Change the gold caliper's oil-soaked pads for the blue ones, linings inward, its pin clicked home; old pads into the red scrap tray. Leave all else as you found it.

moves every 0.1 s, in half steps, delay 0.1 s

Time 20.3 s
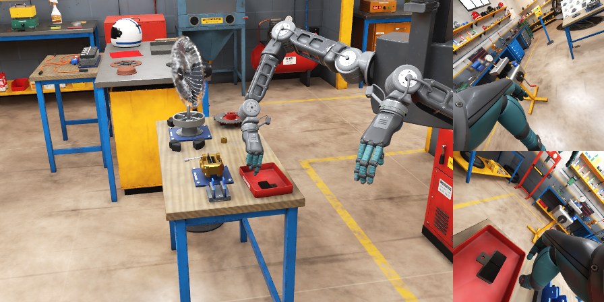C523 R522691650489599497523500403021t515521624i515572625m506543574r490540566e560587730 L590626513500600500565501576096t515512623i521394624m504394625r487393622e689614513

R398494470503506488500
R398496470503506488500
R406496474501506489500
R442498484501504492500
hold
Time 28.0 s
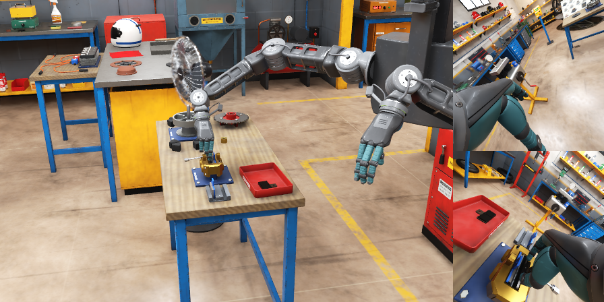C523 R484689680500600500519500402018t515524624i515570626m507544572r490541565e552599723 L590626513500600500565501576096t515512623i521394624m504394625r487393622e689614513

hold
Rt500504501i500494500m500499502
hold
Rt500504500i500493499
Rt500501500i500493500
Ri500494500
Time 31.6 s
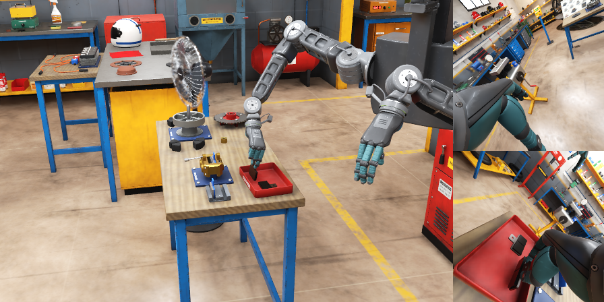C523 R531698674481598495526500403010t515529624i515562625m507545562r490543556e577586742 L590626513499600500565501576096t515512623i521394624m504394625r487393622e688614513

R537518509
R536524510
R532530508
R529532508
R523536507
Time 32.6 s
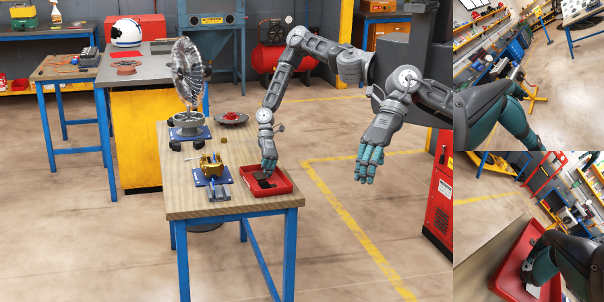C523 R542708677481598494526500403010t515529624i515562625m507545562r490543556e580591744 L590626513499600500565501576096t515512623i521394624m504394625r487393622e688614513

Rt500508498i501493498
R500498500t501500500i500499500
Rt500498500i500502500
R500496500t500496500i500504500
R495482496t500493500i500508500m500500502r500499502
R484456489t500494500i500508500m500499506r500499505
R474436482t500497500i500505500r500499506
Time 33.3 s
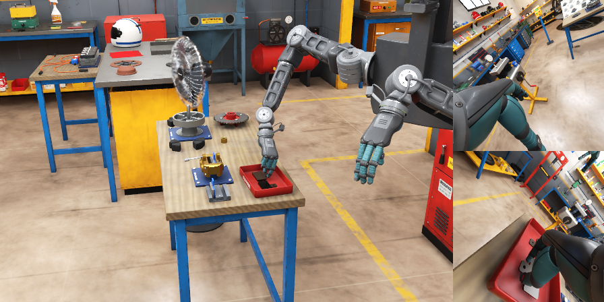C523 R541705677481598494526500403019t515523625i515569625m507544564r490542557e581588744 L590626513500600500565501576096t515512623i521394624m504394625r487393622e688614513

R466432476m499500506r500499506
R452444467500502497500m499500506r500499505
R435466454502502493500r500499504e449496473
R419484444501504492500m500500502e429514464
R412492439500504490500m500500502
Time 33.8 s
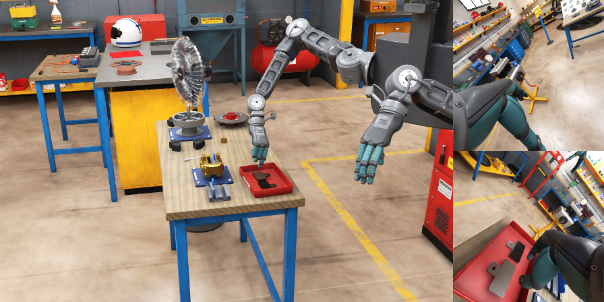C523 R529692668484599496525500403022t515521624i515572625m506543573r490540565e572585739 L590626513500600500565501576096t515512623i521394624m504394625r487393622e688614513

R411494437501504489500
R412496439503504490500
R412496439501504492500
R412496439501506492500
R411496440503506490500
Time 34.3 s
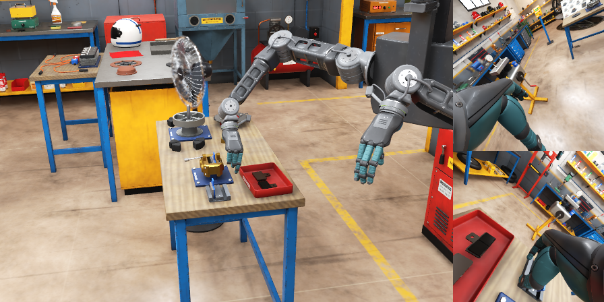C523 R505690652494600498522500402022t515521624i515572625m506543574r490540566e555597726 L590626513500600500565501576096t515512623i521394624m504394625r487393622e688614513

R412496439503504490500
R432498451501502492500
R467500477500502497500
hold
hold
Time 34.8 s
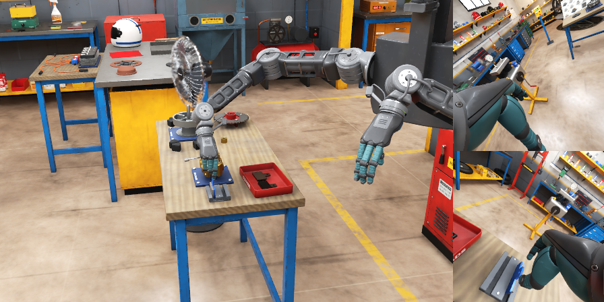C523 R489690641500600500519500402022t515521624i515572625m506543574r490540566e546607714 L590626513500600499565501576096t515512623i521394624m504394625r487393622e688614513

hold
R500514500
R500530503
R500536503
R500532503
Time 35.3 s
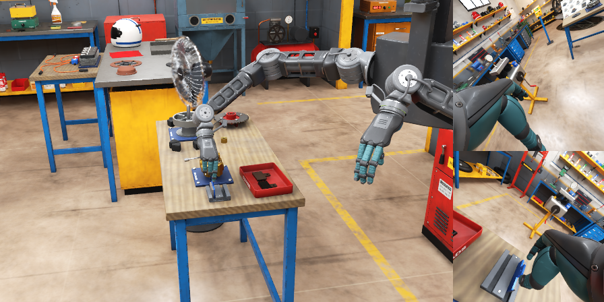C523 R489694641500600500519500402022t515521624i515572625m506543574r490540566e546608713 L590626513500600500565501576096t515512623i521394624m504394625r487393622e689614513

R500520503
hold
R500500500
hold
Rt500506500i499496500
hold
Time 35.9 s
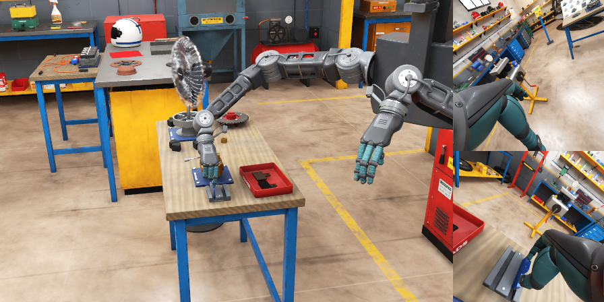C523 R489697641500600500519500402022t515521624i515572625m506543574r490540566e545609712 L590626513499600500565501576096t515512623i521394624m504394625r487393622e689614513

Ri500495500
Rt500505500i500495500
Rt500504500i500495500
Rt500505500i500495500
Rt500499500i500497500
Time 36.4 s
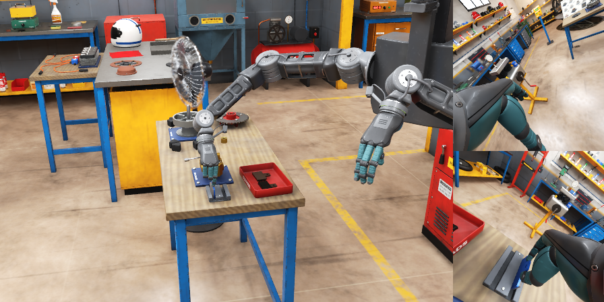C523 R489697641500600500519500402010t515529625i515566626m506543574r490540566e545609712 L590626513499600500565501576096t515512623i521394624m504394625r487393622e689614513

Rt501505498i501495498m500500499
Rt501511497i502490497m500500497r500500497
Rt501516496i502487496
R500496500t501514496m500500497r500500497
R500474500i502486496m500500497r500500497
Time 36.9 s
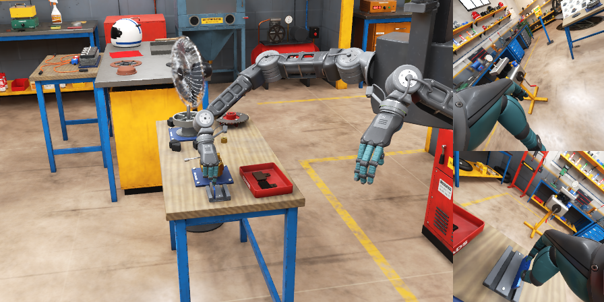C523 R489697641500600500519500402008t515531624i515564625m506543571r490540563e545609713 L590626513500600500565501576096t515512623i521394624m504394625r487393622e689614513

R500452500500502500500m500500497
R498452504500514500500m500500497r500500497
R498464507500528500500
R499474508500536500500m500500497r500501497
R499478508500538500500
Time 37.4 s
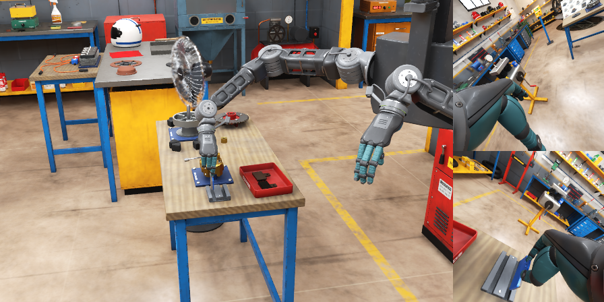C523 R489687643500600500501500400008t515530624i516564625m506544567r490541559e549603719 L590626513499600500565501576096t515512623i521394624m504394625r487393622e689614513

R497478510500538500500m500500497r500501498
R497478510500538500500
R499478511500538500500m500501498r500501499
R500480510500538500500
R499478508498538501500
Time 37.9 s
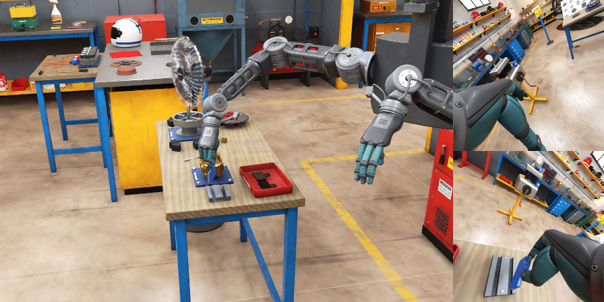C523 R489681645500600500466500406009t515530624i516564625m506544563r490542557e554597725 L590626513499600500565501576096t515512623i521394624m504394625r487393622e689614513

R499478508498538501500e520482520
R499478511500538500500
R499478511500538500500
R499478508500538500500
R499480508500540500500
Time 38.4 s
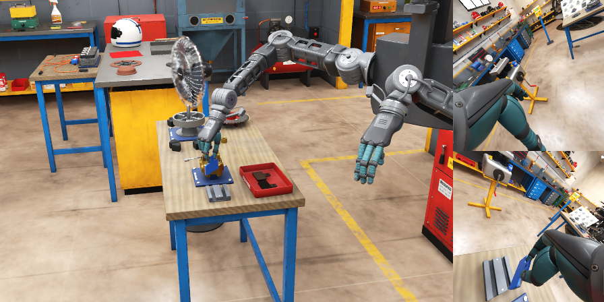C523 R488676648499600500436500423009t515530624i516564625m506545563r490542556e558591729 L590626513499600500565501576096t515512623i521394624m504394625r487393622e688614513

R497480510500540500500
R497480510500538500500
R500484513499538498500
R499488516500540500500
R499494518500540500500
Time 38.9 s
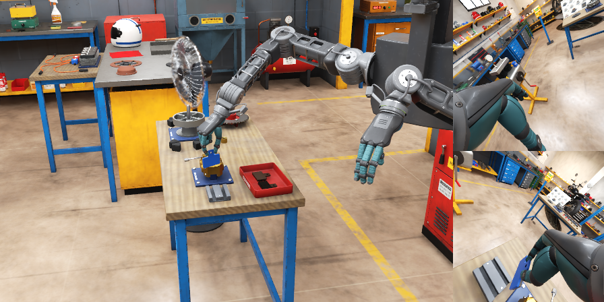C523 R488671651500600500413500451009t515530624i516564625m506545563r490542556e561588730 L590626513499600500565501576096t515512623i521394624m504394625r487393622e688614513

R497498520500538500500t502514496m500501499r499501499
R496498521500538500500e501510504
R499498521500538500500
R499500518500538500500
R499504521502538499500
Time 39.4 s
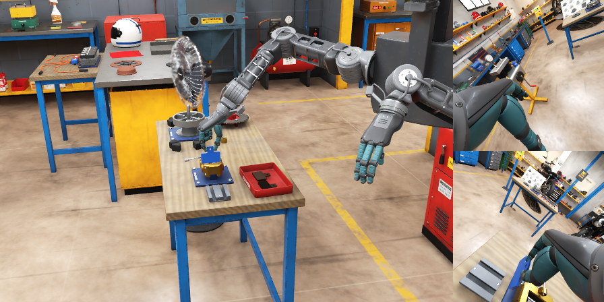C523 R487671657500600500401500485009t515530624i516564625m506546562r489543556e561590731 L590626513500600500565501576096t515512623i521394624m504394625r487393622e689614513

R497500522500538500500
R497498522500538500500
R499498521502538499500
R497500520502540499500
R497500520501538502500
